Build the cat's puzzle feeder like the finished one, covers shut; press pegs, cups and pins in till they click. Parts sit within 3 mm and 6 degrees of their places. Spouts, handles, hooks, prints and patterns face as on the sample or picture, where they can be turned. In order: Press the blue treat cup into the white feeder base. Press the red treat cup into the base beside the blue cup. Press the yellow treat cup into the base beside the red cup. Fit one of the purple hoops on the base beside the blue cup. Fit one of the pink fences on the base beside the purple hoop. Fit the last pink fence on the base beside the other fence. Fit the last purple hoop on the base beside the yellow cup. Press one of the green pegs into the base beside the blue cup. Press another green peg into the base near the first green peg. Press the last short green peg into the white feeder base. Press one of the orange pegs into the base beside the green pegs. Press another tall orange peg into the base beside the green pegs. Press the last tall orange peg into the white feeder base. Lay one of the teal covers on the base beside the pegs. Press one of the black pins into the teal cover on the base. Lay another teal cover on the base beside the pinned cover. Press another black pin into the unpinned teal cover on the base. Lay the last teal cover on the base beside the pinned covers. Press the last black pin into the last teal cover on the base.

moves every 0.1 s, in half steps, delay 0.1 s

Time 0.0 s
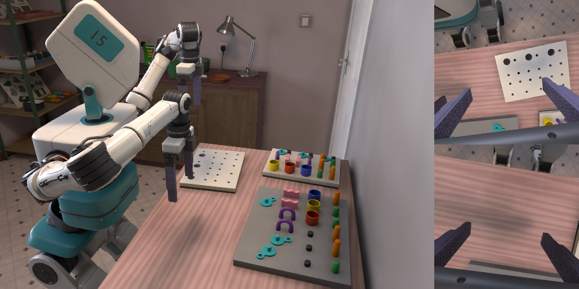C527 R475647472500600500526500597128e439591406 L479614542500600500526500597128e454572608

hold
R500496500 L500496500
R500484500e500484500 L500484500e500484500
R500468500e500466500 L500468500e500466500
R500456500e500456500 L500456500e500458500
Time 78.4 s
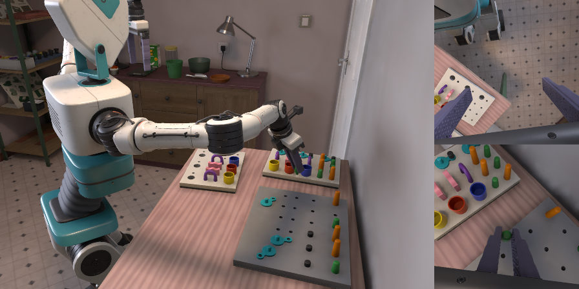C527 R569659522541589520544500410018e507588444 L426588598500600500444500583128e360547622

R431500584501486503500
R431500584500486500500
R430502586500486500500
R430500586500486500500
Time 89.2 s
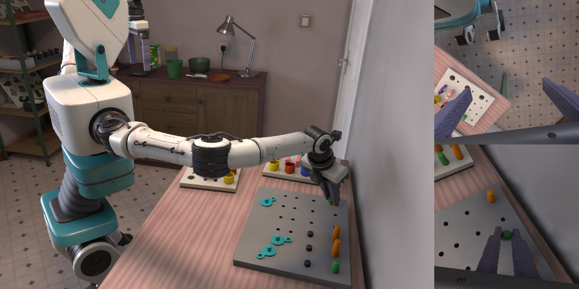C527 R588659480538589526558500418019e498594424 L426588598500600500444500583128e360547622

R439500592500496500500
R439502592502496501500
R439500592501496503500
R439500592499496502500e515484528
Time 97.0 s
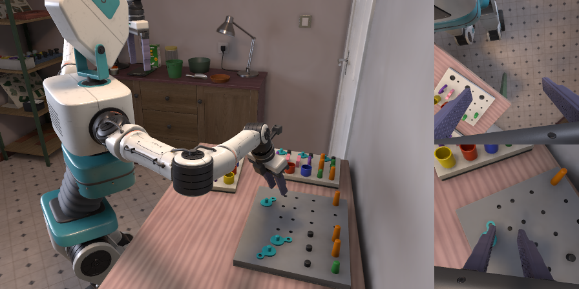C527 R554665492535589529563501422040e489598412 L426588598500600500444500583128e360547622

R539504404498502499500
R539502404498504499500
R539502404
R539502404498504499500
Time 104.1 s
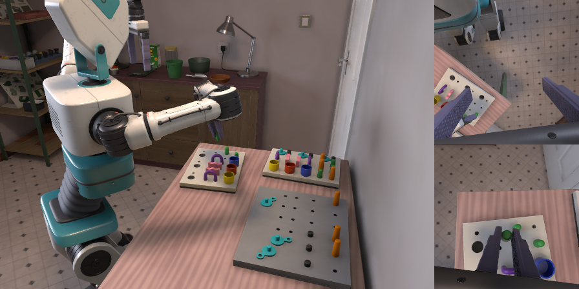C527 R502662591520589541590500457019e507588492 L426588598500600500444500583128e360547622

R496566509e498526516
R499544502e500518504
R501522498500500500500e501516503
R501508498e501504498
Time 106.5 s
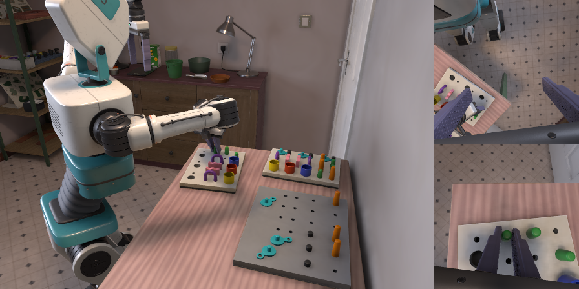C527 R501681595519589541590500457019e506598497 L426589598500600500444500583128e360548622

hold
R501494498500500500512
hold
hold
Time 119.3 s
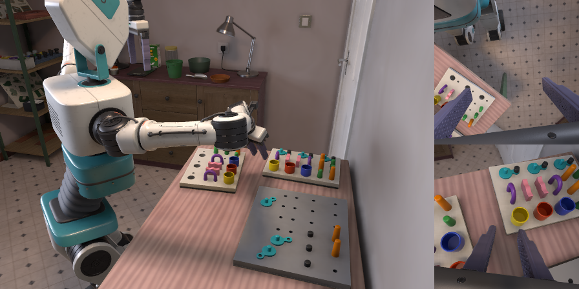C527 R545664549536584541575500434040e509592451 L426588598500600500444500583128e360547622

R546504404497508501500e476506432
R547504402497508501500
R548504403497506503500
R548504403497506503500
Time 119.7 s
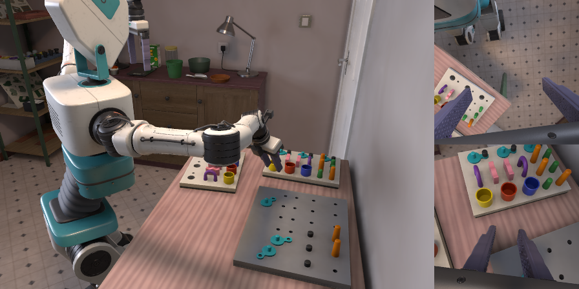C527 R555664527537585538571500430040e504593435 L426588598500600500444500583128e360547622

R546504404497508501500
R546504404497508501500
R548504405497508503500
R548504403497508503500
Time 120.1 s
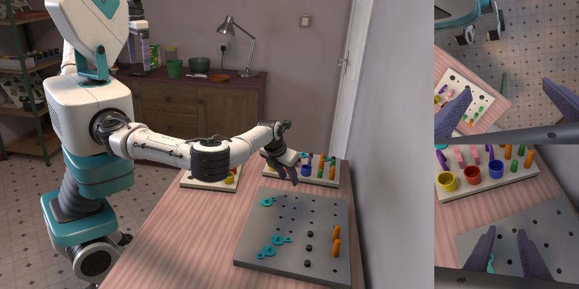C527 R567665503537587534567500426040e496598422 L426588598500600500444500583128e360547622

R547504402497508501500e478502474
R546502404497508501500
R548502405497508501500
R546504404499508502500
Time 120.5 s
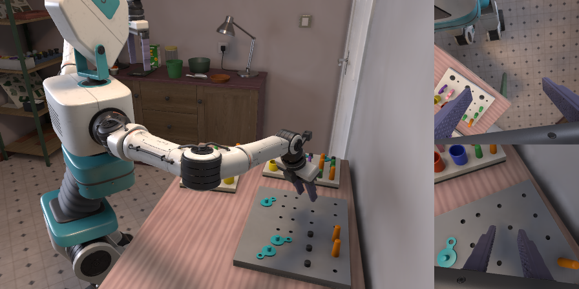C527 R576666484537588531563500423040e493598417 L426588598500600500444500583128e360547622

R546504404499508502500
R546504404497508503500
R544504410497506503500
R535502430497504501500
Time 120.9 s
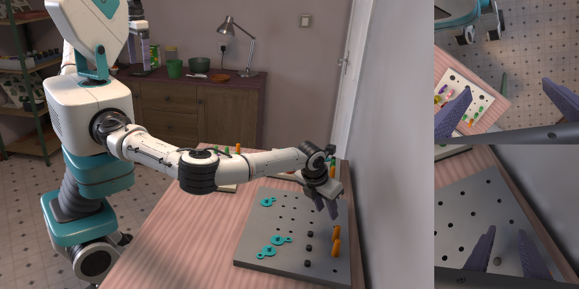C527 R586667463537589528559501419040e492600416 L426588598500600500444500583128e360547622

R524500452498504499500
R512500477
hold
hold
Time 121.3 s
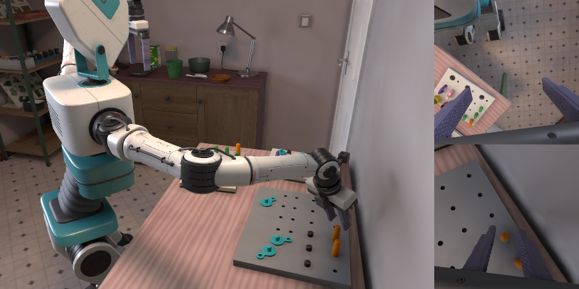C527 R590667454537589527557500418040e493600417 L426588598500600500444500583128e360547622

R503520499
R502540501
R500550500
R500550500
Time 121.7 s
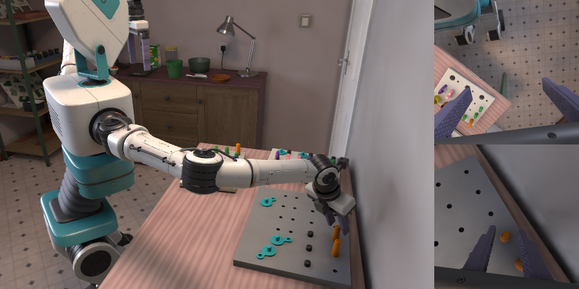C527 R591674454537589526557500418040e494601418 L426588598500600500444500583128e360547622

R500542500
R499530502
R500514500
R500504500
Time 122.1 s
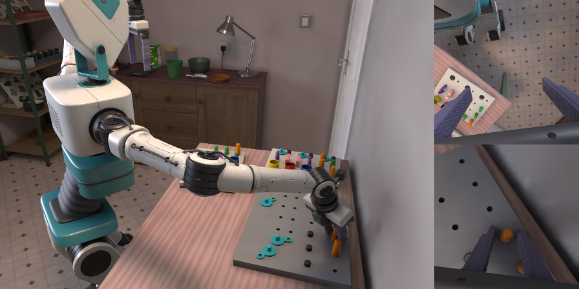C527 R591681454537589526557500418040e494603419 L426588598500600500444500583128e360547622

hold
R500500500500500500460
hold
hold
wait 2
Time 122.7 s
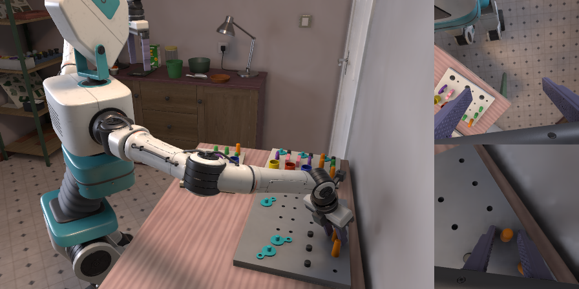C527 R591681454537589526557500418023e495603419 L426588598500600500444500583128e360547622

hold
hold
hold
R500480500e498490499
R500458500e495484496
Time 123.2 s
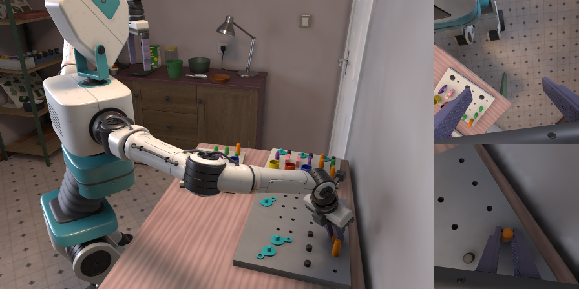C527 R591681454537589526557500418019e495603419 L426588598500600500444500583128e360547622

R499430502
R494414508
R480422533
R463444558499498502500
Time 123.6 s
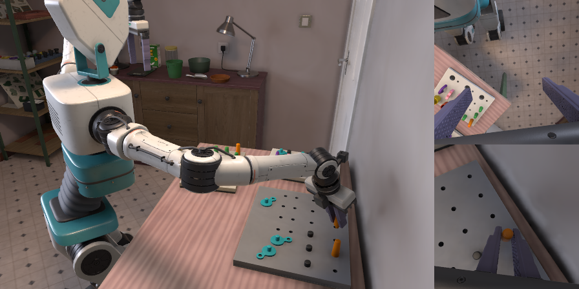C527 R589663458538589526557500418019e492599416 L426588598500600500444500583128e360546622

R453472578500496500500
R447492586500496500500
R445500588
R444500589501496503500
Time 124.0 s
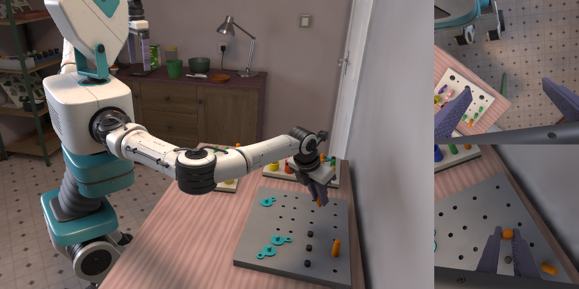C527 R577659476537589526559499419019e491599415 L426588598500600500444500583128e360546622

R444500589502494501500
R444500589e511488515
R445500588500496500500e517482522
R445500588
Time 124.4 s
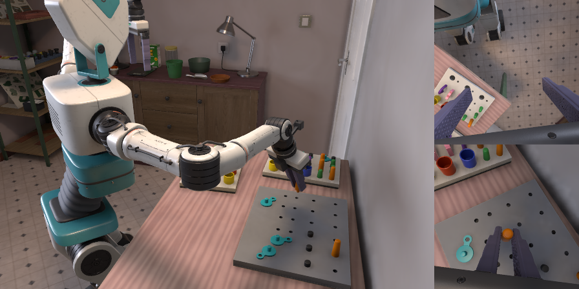C527 R565659495537589528561499421019e493596418 L426588598500600500444500583128e360547622

R444502589501496503500
R444500589501496503500
R445500588500496500500
R445500588500496500500
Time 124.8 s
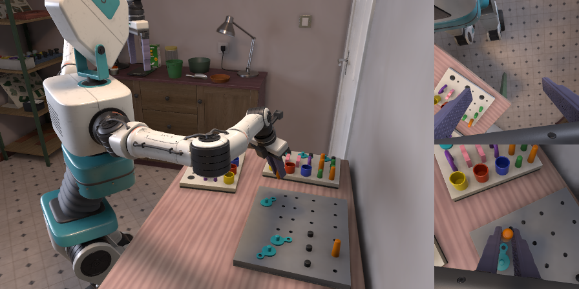C527 R554659513535589528563500422019e498594424 L426588598500600500444500583128e360547622

R445500588502496501500e528478557
R444500589502496501500e528476563
R445500588500496500500e528480570
R445500588500496500500e525484575
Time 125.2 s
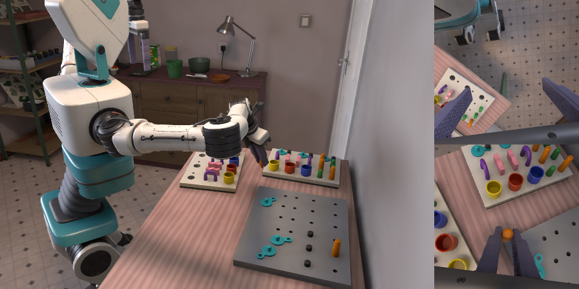C527 R542659532535589529565500424019e504590437 L426588598500600500444500583128e360547622

R444500589502496501500e520482582
R446498590502496501500
R446498588500496500500
R445500588500496500500
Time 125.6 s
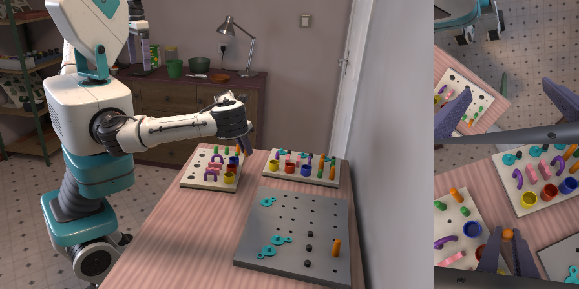C527 R528659554534589530567500426019e510585460 L426588598500600500444500583128e360547622

R445500588502496501500
R445500588502496501500e495494591
R446510584500496500500e489494591
R450524579501496498500
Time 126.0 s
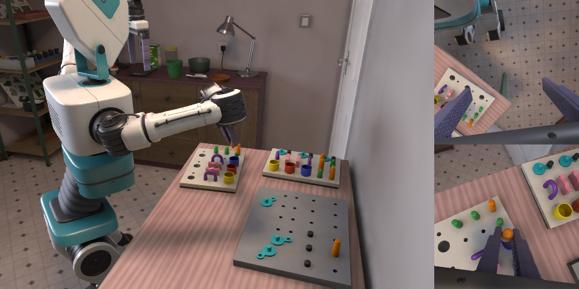C527 R517659571533589531569500428019e510585476 L426588598500600500444500583128e360547622

R467552554
R485572526502498501500
R495566507
R500546500
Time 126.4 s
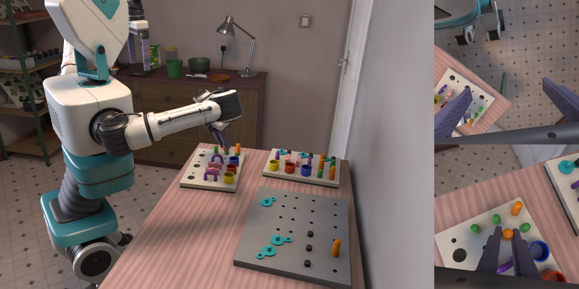C527 R511673581532589532570500429019e508591490 L426588598500600500444500583128e360547622

R500522500
hold
hold
R499508497
R500514496
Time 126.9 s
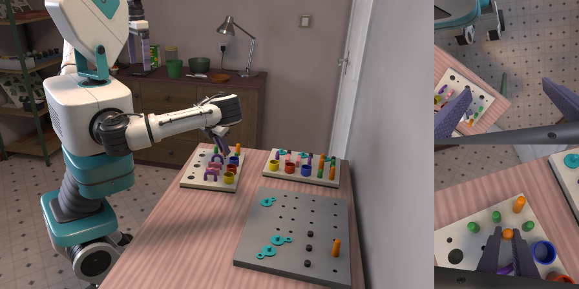C527 R511676582532589532570500429019e508593491 L426588598500600500444500583128e360547622

R501518498
R500518500
R500512500
hold
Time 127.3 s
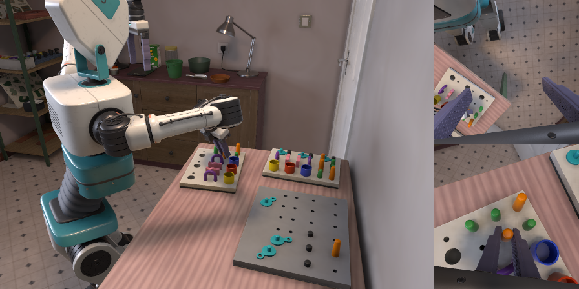C527 R511679581532589532570500429019e509595491 L426588598500600500444500583128e360547622

hold
R500518496497500501500e498500504
R499532493494502504500
R498540488
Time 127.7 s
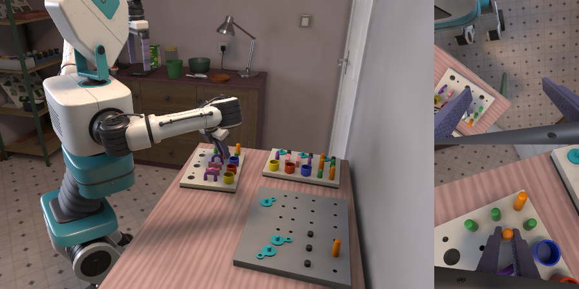C527 R511681581532589533571500429019e508595491 L426588598500600500444500583128e360547622

R497550486491500505500
R497552486
R497548486
R499526493494500504500
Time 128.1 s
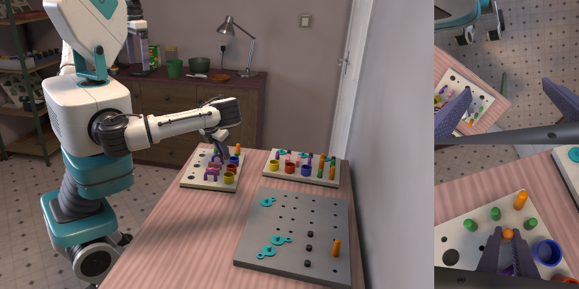C527 R511681581532589533570500429019e508596491 L425588597500600500444500583128e360547622

R499502497497500501500
R499498497498500499500
R499496497
hold
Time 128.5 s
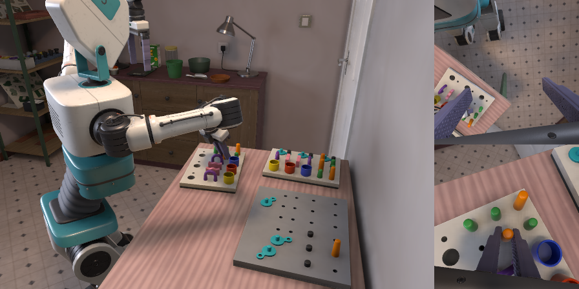C527 R511681581532589532570500429019e508595491 L426589598500600500444500583128e360548622

hold
R499496497500500500512
hold
hold
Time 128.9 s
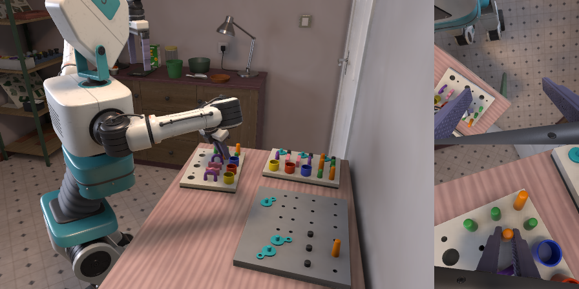C527 R511681581532589533571500429021e508595491 L426588598500600500444500583128e360547622

hold
R502498501
R502482501
R500458500
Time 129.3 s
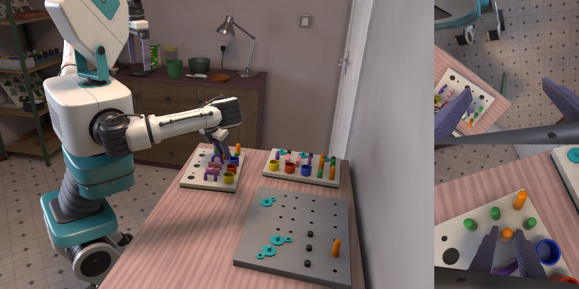C527 R511679581532589532571500429031e508594491 L426588598500600500444500583128e360547622

R504432491
R511418479e501452466
R527440450e507462440
R541470422499500502509e512482414
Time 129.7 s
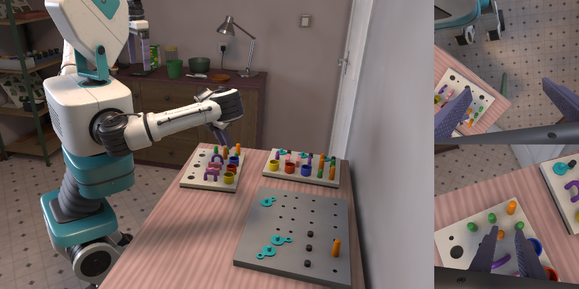C527 R513665578533589533571500429031e509588486 L426588598500600500444500583128e360547622

R549494408
R551502406
R551504408
R550504406
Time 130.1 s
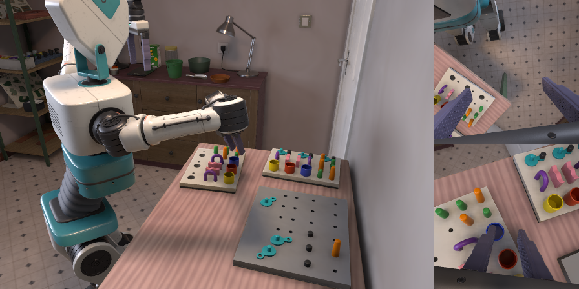C527 R524663557532589533571501429040e511587465 L426588598500600500444500583128e360547622

R550504406e483508404
R549504408e477510408
R549504408e473516413
R550504406e468516420
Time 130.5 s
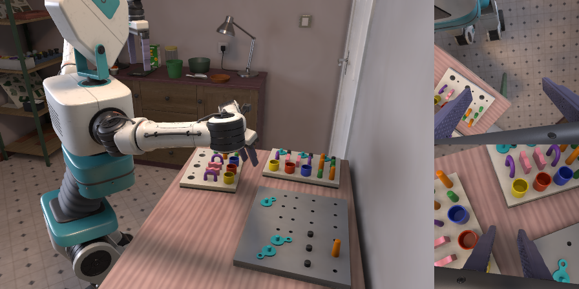C527 R536664534532589533571501429040e505590439 L426588598500600500444500583128e360547622

R551504406
R551502406
R550504406
R550504406
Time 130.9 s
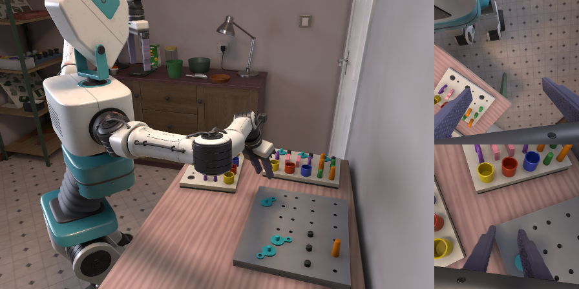C527 R546665516532589533571501429040e499594426 L426588598500600500444500583128e360547622

R551504408
R551502408
R550502406
R550504406
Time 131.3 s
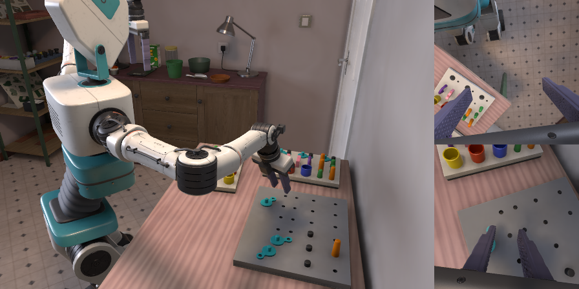C527 R557665495532589533571501429040e491599414 L426588598500600500444500583128e360547622

R549504408
R549504408
R551504406
R551502406
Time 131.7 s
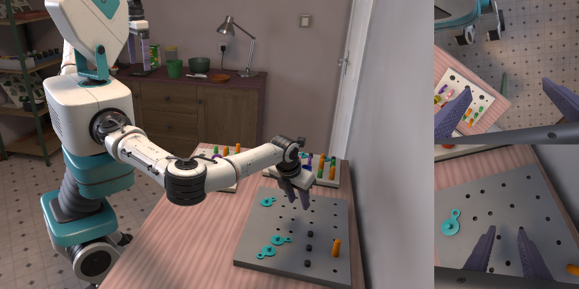C527 R568666474531589533571501429040e485602409 L426588598500600500444500583128e360547622

R550502406
R549504408
R550504410
R546504413e517490518
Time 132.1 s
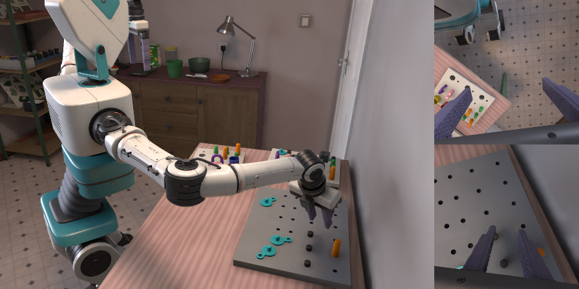C527 R580667451531589533571501429040e486602410 L426588598500600500444500583128e360547622

R537502431499502497500e517490518
R526502452e513494516
R514500476e509496510
R505498493498500499500
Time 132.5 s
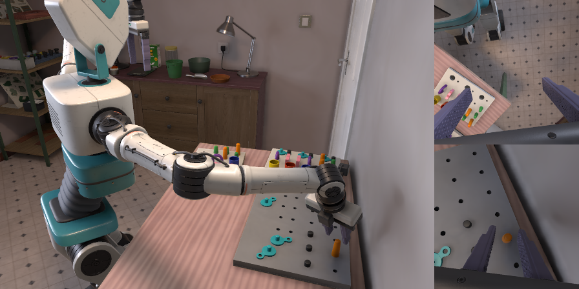C527 R586667440532589533570501429040e489600413 L426588598500600500444500583128e360547622

hold
hold
R501520498
R498540499
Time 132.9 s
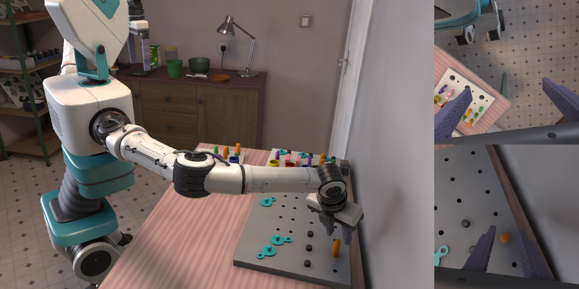C527 R586667440533589532570500429040e489600413 L426588598500600500444500583128e360547622

R498550499
R500550500
R500540500
R500528500
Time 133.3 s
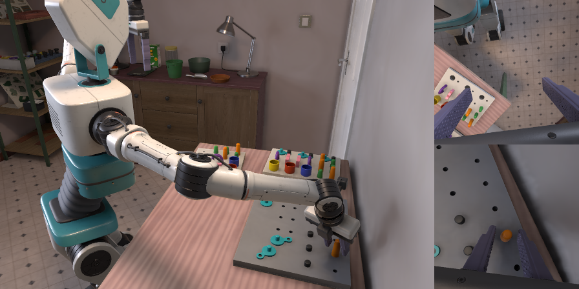C527 R586678440532589532570500429040e490602414 L426588598500600500444500583128e360547622

R500516500
hold
hold
R500498500500500500460
hold
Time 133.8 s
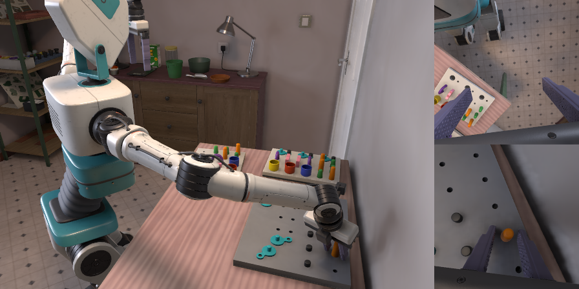C527 R586681440532589532570500429040e491602415 L426588598500600500444500583128e360547622

hold
hold
hold
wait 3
R500480500
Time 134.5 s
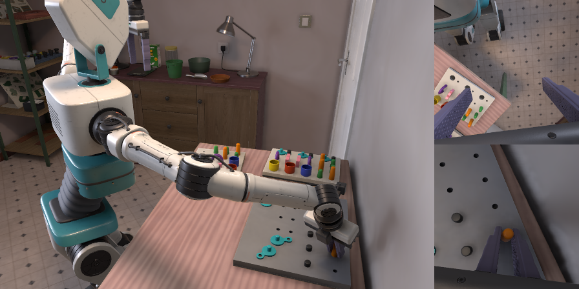C527 R586681440532589532570500429019e491602415 L426588598500600500444500583128e360547622

R500456500
R498428504
R494412510
R477422534500498500500
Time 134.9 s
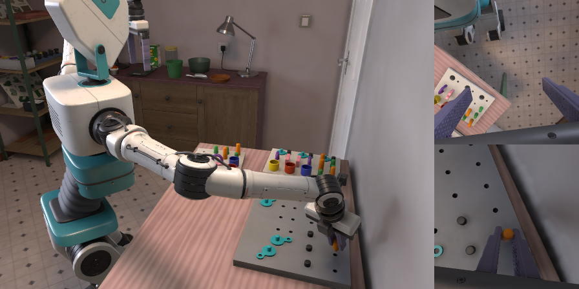C527 R586672440533589532570500429019e489601413 L426588598500600500444500583128e360547622

R461448564500494500500
R451474583500494500500
R446492590501494503500
R444500594501492503500
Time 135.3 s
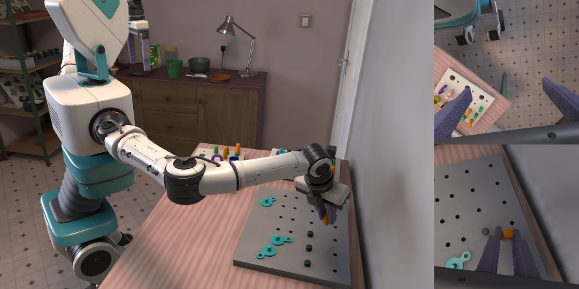C527 R578659452532589532572499431019e484601409 L426588598500600500444500583128e360547622

R442502593502492501500
R444500594502494501500
R444500594502494501500
R444500594502492501500
